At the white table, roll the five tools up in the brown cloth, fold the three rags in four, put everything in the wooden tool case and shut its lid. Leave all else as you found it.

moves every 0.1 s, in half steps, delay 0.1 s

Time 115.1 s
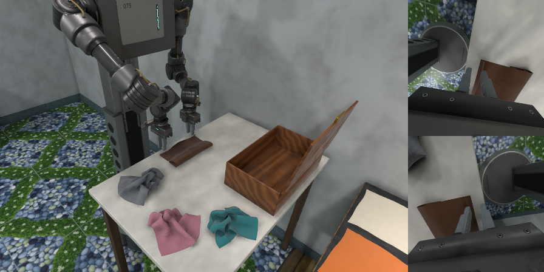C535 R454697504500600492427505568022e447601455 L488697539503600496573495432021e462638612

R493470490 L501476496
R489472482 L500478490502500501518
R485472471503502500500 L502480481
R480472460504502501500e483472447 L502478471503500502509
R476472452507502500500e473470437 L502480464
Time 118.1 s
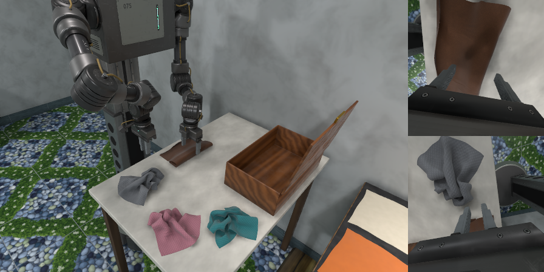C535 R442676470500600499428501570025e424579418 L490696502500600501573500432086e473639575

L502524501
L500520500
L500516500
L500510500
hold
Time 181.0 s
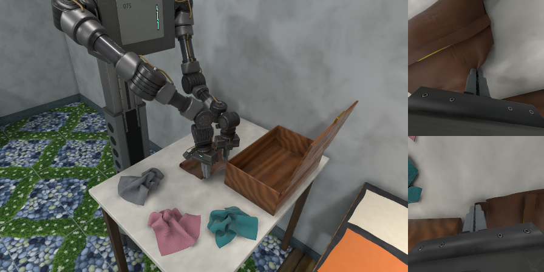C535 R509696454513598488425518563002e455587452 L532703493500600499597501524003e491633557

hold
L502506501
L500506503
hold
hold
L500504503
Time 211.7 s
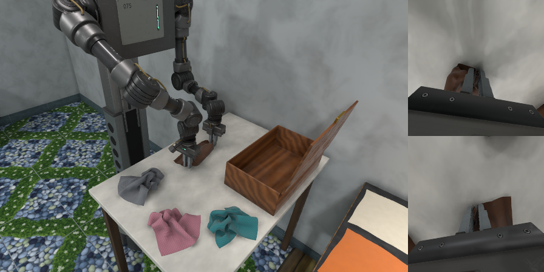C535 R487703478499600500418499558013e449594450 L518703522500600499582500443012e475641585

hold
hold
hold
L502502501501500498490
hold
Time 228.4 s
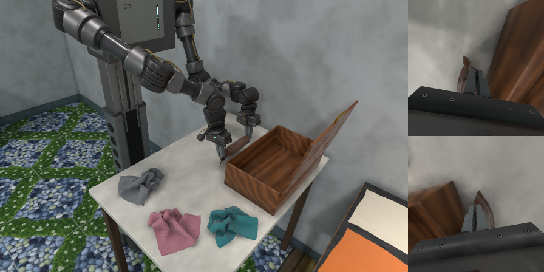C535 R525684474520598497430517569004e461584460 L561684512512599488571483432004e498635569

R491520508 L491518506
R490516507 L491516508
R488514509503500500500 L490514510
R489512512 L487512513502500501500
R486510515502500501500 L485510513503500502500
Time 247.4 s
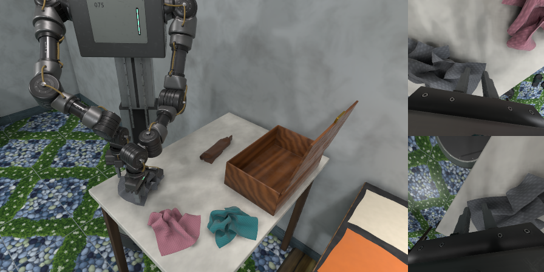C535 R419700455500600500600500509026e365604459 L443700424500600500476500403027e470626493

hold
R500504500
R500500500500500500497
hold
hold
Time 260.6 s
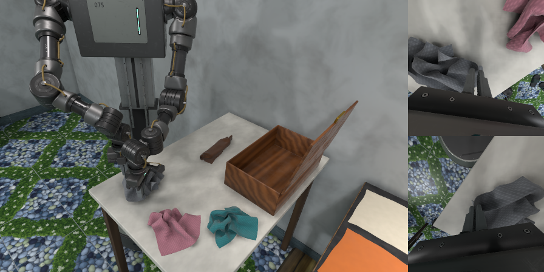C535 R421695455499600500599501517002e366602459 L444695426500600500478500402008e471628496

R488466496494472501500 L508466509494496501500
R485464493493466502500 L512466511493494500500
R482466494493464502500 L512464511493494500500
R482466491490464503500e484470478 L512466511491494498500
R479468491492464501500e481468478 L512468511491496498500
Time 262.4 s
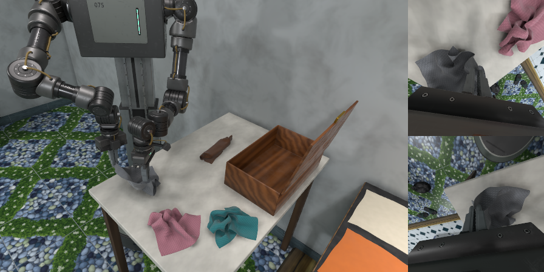C535 R413679452500599486574509566002e358587448 L449679431501599487486487402008e472635510

R495490494499492502500 L500488500497498500500
R488478486496484502500 L500478500493496500500
R483468479495476504500e490456480 L497468500490494500500
R480466477495474504500e493444477 L497466500490494500500
R478462473494472505500e491444478 L497462500489494502500
R477460475494472505500e483452482 L500462500487494500500
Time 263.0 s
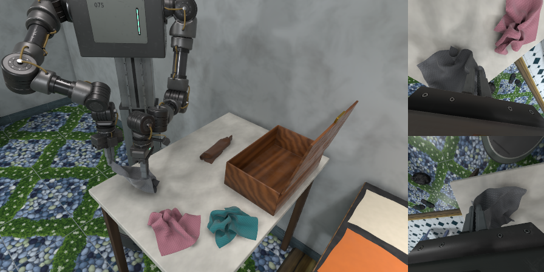C535 R410674448501599483564512576002e357580445 L449673430501598481489481402008e472635511

R476458472494470505500 L497458500487494500500
R477456470494470505500 L497456500487494500500
R479456471494470505500 L497456500487494500500
R479456474494470505500 L498458499487494500500
R481458475492472507500 L498458499486494502500
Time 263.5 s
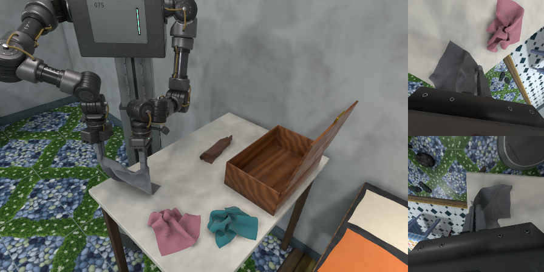C535 R405663441501598478543519588002e351569441 L448663430502596470494471405008e474636513

R484458475492476507500 L498458499486494502500
R487460477494478505500 L498460499487494500500
R488458476492480504500 L500458497487496500500
R488458476491480506500e494458495 L498458496486496502500
R491456476490480507500e505444494 L499456494486496502500
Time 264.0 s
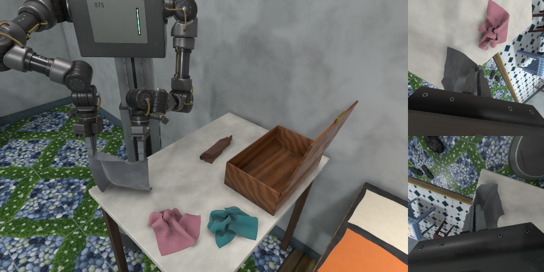C535 R401653435502596473523526594002e347560440 L448653430503592460499460408002e477636513

R495454476490480507500e508438493 L501454496486496502500
R498454476490482507500e505442496 L502454494486496502500
R498456476489482504500e500450497 L501456496486496502500
R497458475489484504500e498458499 L500458493487496500500
R495462476491486506500e497468500 L501462496487496500500
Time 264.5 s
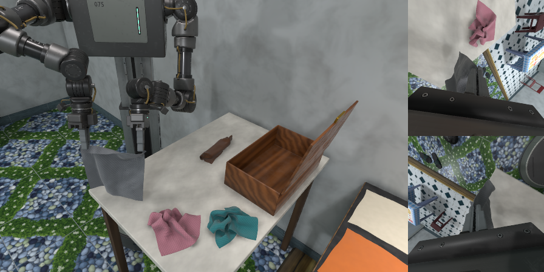C535 R399642429502594465506535593002e348546439 L448642429503586449503449414002e481635511

R496466479491486506500 L499466494490496500500
R498470483492488504500 L501470496492496501500
R500476487493490502500 L500476497493498502500
R500484493 L500486500494500501500
R500494497499498502500
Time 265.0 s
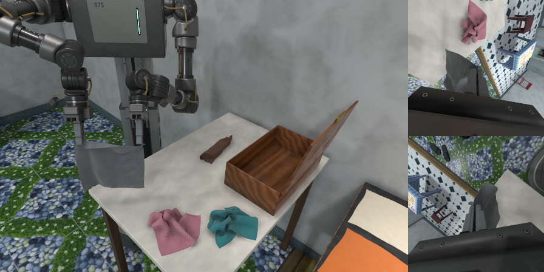C535 R399634425503591458494542591002e346540439 L448634428504582442506442419002e483634508

R500500500
hold
hold
hold
B500500501
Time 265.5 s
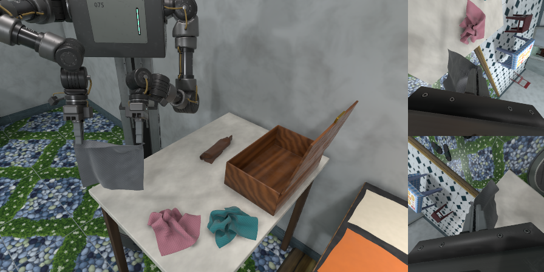C535 R399633424503591458493542590002e347539439 L448633428504581441506441419002e484634508

B500500508
B500500522
L503500500 B500500538
R506500499 L507500500 B500500551
R507500500 B500500562
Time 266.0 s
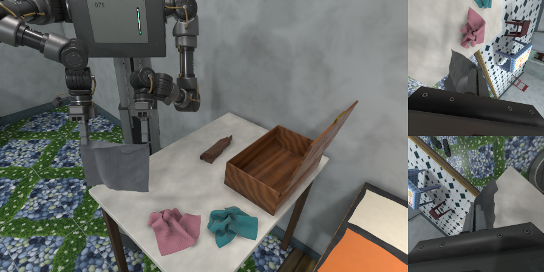C535 R406633423506591458488542590002e353539435 L455633430508581442510441420002e486634512

B500500569
L502500501500498500500 B500500573
R499498502 B500500573
L499498502 B500500568
B500500560
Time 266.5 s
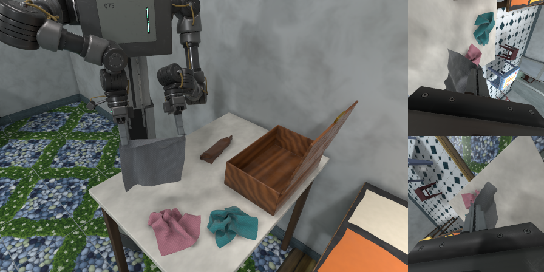C535 R443633426517591461464542583002e392539423 L489634446524581446533441426002e496634536

B500500549
B500500536
R496500499 L497500498 B500500520
L495500496
R494500498
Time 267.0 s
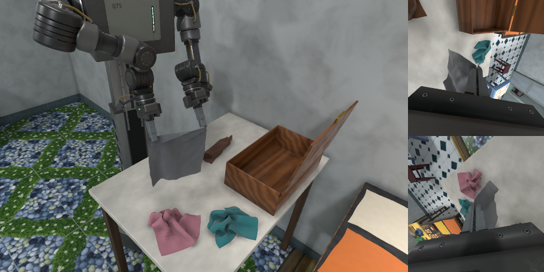C535 R461633432522591464453542577002e407539421 L503633458531581450543441431002e498634545

hold
hold
L502500501500502500500
hold
R500500500
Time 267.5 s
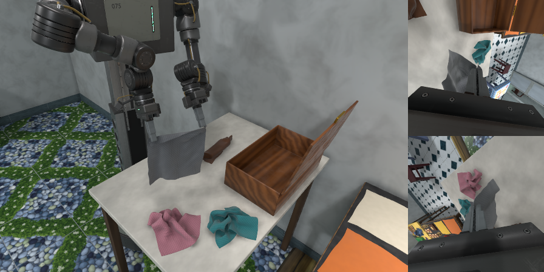C535 R460633432522591464453542578002e407539421 L503633457531581450542441431002e498634545

hold
hold
hold
hold
hold
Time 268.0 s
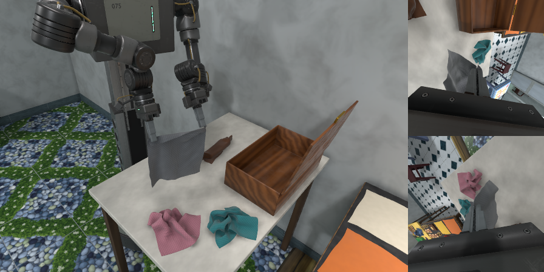C535 R460633431522591464453542578002e407540421 L503633457530581450542441431002e498634545

hold
hold
hold
hold
hold
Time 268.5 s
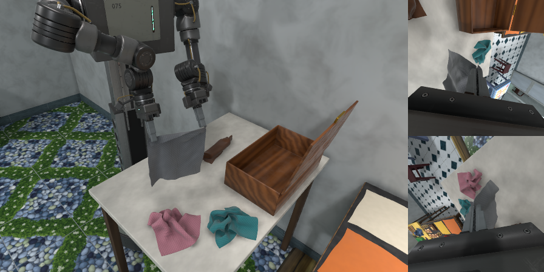C535 R460633431522591464453542578002e407540421 L503633457530581450542441431002e498634545

hold
R501500498
R509502492500494500500 L504502501
R518506486502490501500 L510506503
R529508479502484501500 L515510504
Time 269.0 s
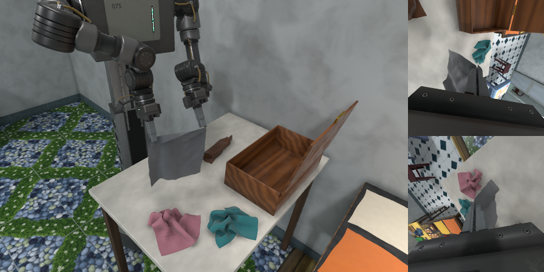C535 R461634431522591464451542577002e406540420 L503634457530581450542441431002e498634545

R532510474503482502500 L516510505
R535510471503480502500 L519510505
R535510474503480502500 L519510505
R534512475502482501500 L516512505
R529514479502484501500 L514514505
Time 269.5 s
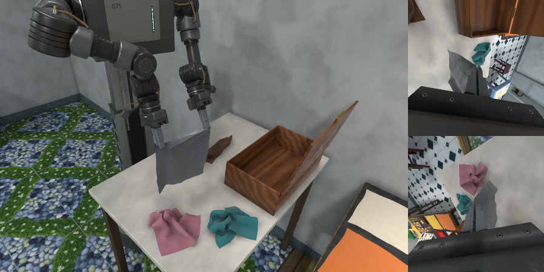C535 R468636425525592470440539570002e404543420 L507636458530581450542441431002e499635548

R522516484503488502500 L512516504
R514516488503490502500 L509518504
R504520498 L501522506
R494526505503498502500 L494526508500498503500
R486532515 L485532513504496505500
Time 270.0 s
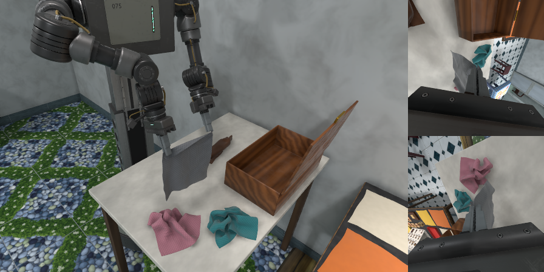C535 R473640421526593474433537565002e404546420 L509640459530581450542441431002e501635551

R481534518503500502500e500518503 L481536518505494506500
R476538522503500502500 L477538520505494506500
R475538523502500504500 L476538522504496508500
R475538523502500504500 L476538525507496508500
R476536525502500504500 L475536526507496508500
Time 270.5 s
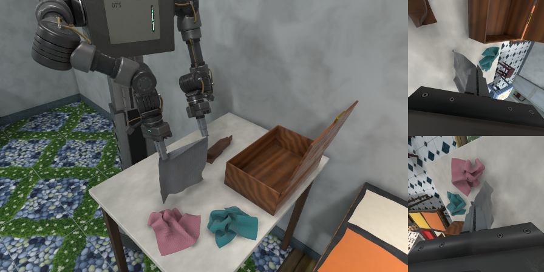C535 R468649426524594477432533566002e404551420 L505649463528584454547446431002e502635556

R472536527505500504500 L472536527505496506500
R471536528505500504500 L471536528505498506500
R468536529 L470534530506498505500
R467534530503500502500 L469534531506496505500
R466534532505500504500e498522503 L469534531506496505500
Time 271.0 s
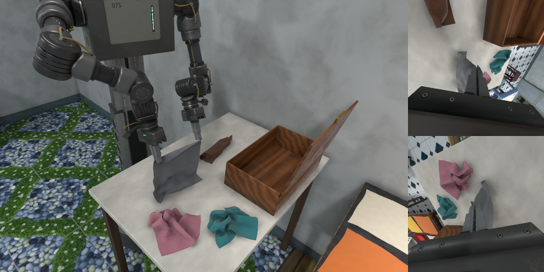C535 R462658432521595479432530567002e402558420 L498658470525588459552452429002e500637562

R467532530504500505500 L469534531505496506500
R469532531504500505500 L467532530505496506500
R470528530 L467530530506496505500
R467528530503500502500 L469528531506498505500
R466528532505500504500 L469528531506498505500
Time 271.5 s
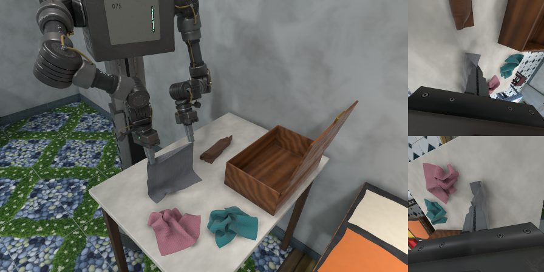C535 R453666440518597482431526567002e401565420 L490667478522591464557458429002e500638568

R466528532 L469526531505496506500
R469526531502500504500 L466526532505496506500
R469524531502500504500 L469524531506496505500
R469520531504500505500e498516503 L469522531506498505500
R466520532505500504500e496512502 L467520533508498506500
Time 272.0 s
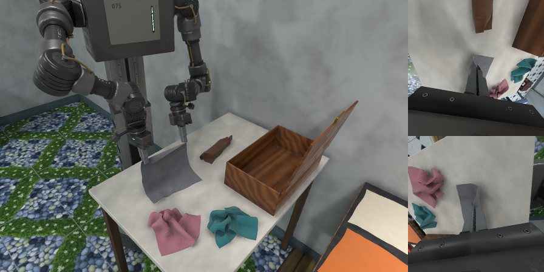C535 R446672447516597484430522568002e399570421 L483672485519593468560464429002e499638572

R466518532505500504500e495516504 L465520533508498506500
R465516533e492520504 L465516533506496505500
R466514532502500504500e495520504 L466516532506498505500
R470514530502498504500e498516503 L470514530505498504500
R476510525502500504500 L476510525505500504500
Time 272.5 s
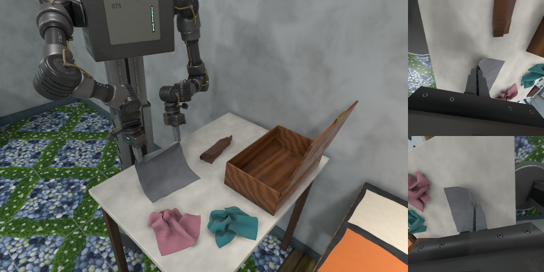C535 R438677455513598487430519569002e398574422 L474677493515595474563470428002e496639576

R486506515 L487504513
R494502505502500501500 L494502505
hold
hold
hold
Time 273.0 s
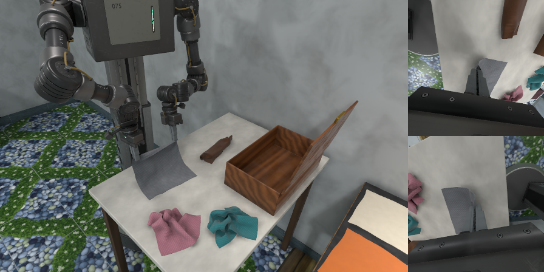C535 R434678458512599488429517569002e397576422 L471678496514596476563473428002e495639577

hold
R504502495 L508500493503500500500
R507506490502502501500 L512502484
R509508484503504502500 L517504478504502501500
R510508480505504504500 L519504475504502501500
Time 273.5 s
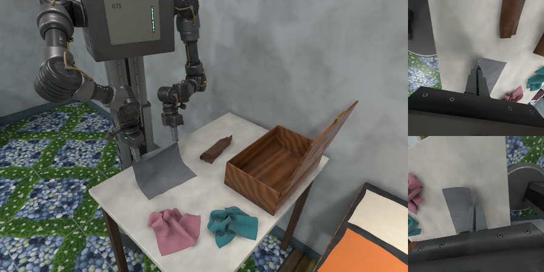C535 R436679457511599489430515570002e397576422 L473679494514597478563474427002e492640576

R511508478505504504500 L521502473506502502500
R513510480503504502500 L523502473506502502500
R513510480503504502500 L522502471506502502500
R512510481503504502500 L521504473504502501500
R513512480503504502500 L522506471504500501500
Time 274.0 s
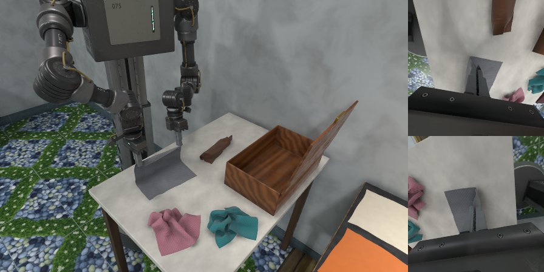C535 R438681452508599492432512572002e397576422 L478679487511598482562479425002e486640572

R513514480503504502500 L521510473505500504500
R513516477503504502500 L519514472505500504500
R513518477503504502500 L518516473505500504500
R513520477503504502500 L519518472504500501500
R513520480503504502500 L519520472506500502500
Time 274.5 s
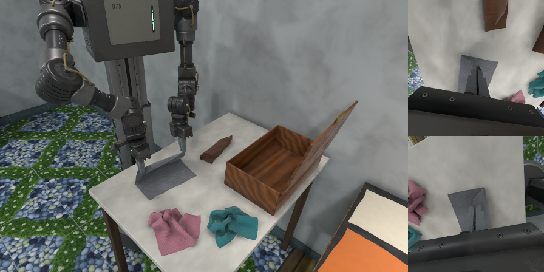C535 R442685447506600495434508575002e397577423 L482682480509599486563484424002e482640565

R512520481502504504500 L518522473506500502500
R512520481502502504500e516506509 L517522475506500505500
R511522483503502502500e516506509 L515524477506500505500
R509524482503502502500 L517526475506500505500
R509526484503502502500 L517530478508500503500
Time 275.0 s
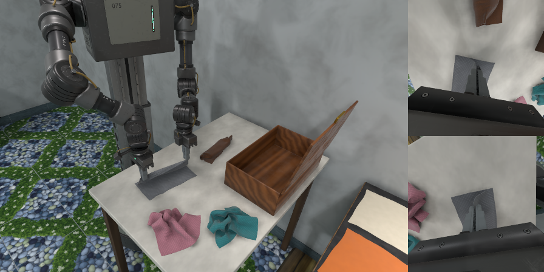C535 R444691442504600497436505577002e400580425 L486688474505599491563490423002e482639556

R511526483502502504500 L517532478508500503500
R509526484502502504500 L516534479509500504500
R508524486503502502500 L515532481508500506500
R507520490 L512528484506500505500
R504516491502500501500 L510522490505500504500
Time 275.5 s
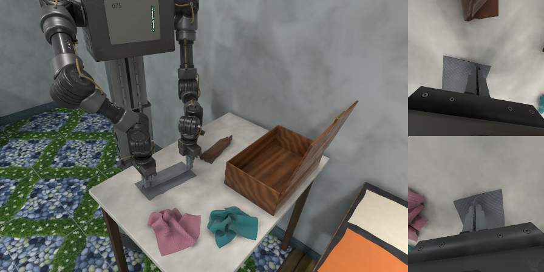C535 R447697438501600500437501578002e404584428 L490697468501600499563499422002e484636545

R501510496 L508512493
hold
R500500500 L500500500
L499500502501500498500
hold
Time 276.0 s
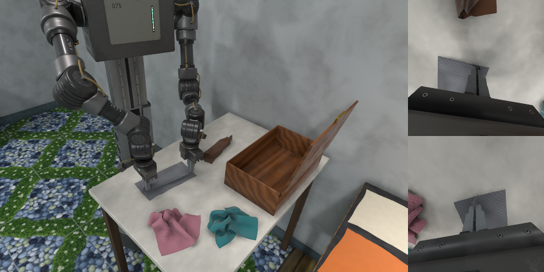C535 R447699438501600500437500578002e404585429 L491699467500600500563500422002e485635543

hold
R502502497500500500512 L505500496500500500513
R506504492500500500527 L508502493500500500523
R510502487 L508502489
R514500485500500500535 L508500489500500500516
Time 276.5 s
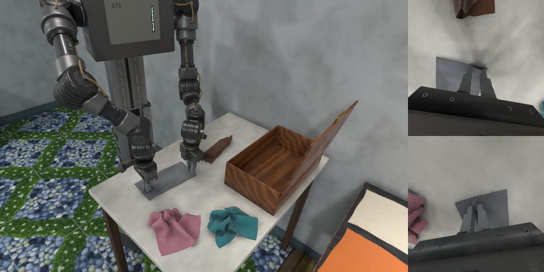C535 R448699437501600500437500578016e405585429 L492699467500600500563500422025e485635543

R513498487 L508498489
R508496489 L506496492
R503490492 L502490497
R498484496 L499484504500500500504
R494476501 L499476512
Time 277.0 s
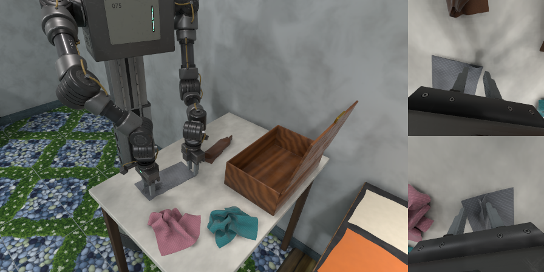C535 R450698434501600500437500578044e406585430 L494698465500600500563500422039e486634540

R492470504 L499470514
R490464503 L498464519
R490460503 L497460520500500500504
R490458503 L500460520
R491460506e495468484 L500462520
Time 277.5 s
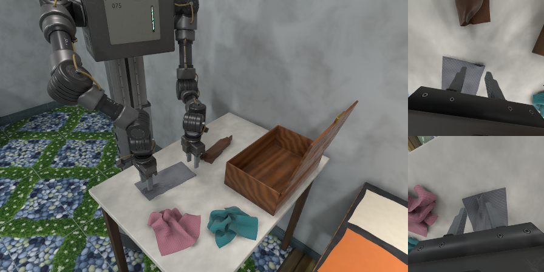C535 R448690434501600500437501578044e403580426 L493690469500600500563500422043e482635544

R492468504 L499468517
R493474502 L497474513
R496486502 L500484507
L500494503
R500500500
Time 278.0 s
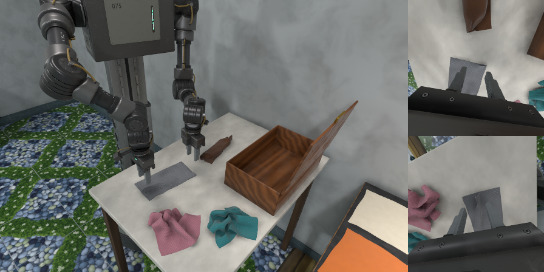C535 R447683435501600500437501578044e401574423 L493683472500600500563500422043e478637546

hold
hold
R497510500499500502494
R494522501499500502488
R493532502
R493534502502502501490
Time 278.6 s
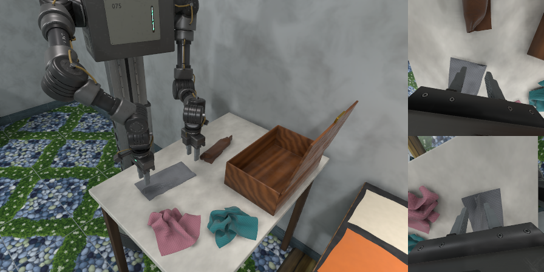C535 R446686435500600499437500578032e402575424 L493683472500600500563500422043e478637546

R493534502
R494532501
R496530502
R500526500
R502524501
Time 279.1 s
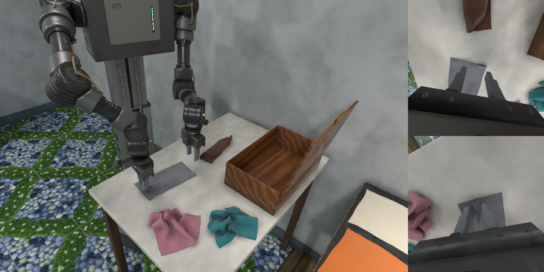C535 R445695435499600500438499578026e402582426 L493683472500600500563500422043e478637546

R500522500
R500516500
R500512500
hold
hold
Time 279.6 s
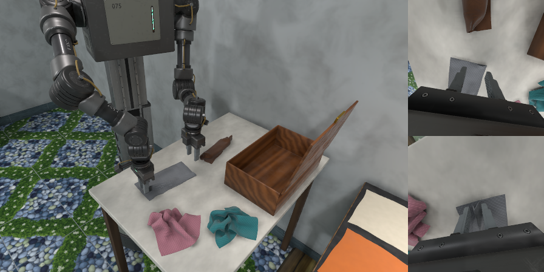C535 R445699435499600500438499578026e403585428 L493683472500600500563500422043e478637546

hold
R500500500500500500474
hold
hold
hold
hold
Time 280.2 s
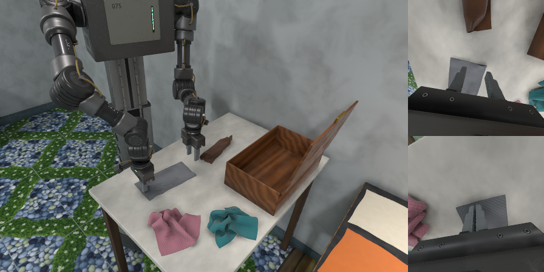C535 R445699435499600500438499578002e403585428 L493683472500600500563500422043e478637546

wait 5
R501502498
R502506497
R505510496e500514507
R505510496e497518508
R505510494
